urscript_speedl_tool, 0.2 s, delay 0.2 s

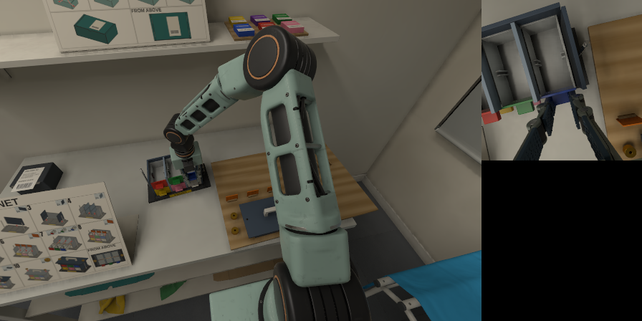R -190 647 505, -5 99 15, 95 0 32, 26. Base. Head -12 47. Camera 741, 0 73 68, 100 0 0

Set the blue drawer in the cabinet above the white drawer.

speedl(in_tool([0.000, 0.000, 0.000, 0.01, 0.01, -0.01]), a=5)
rq_move(188)
set_base([0.000, 0.000, 0.00])
set_head([0.00, 0.00])
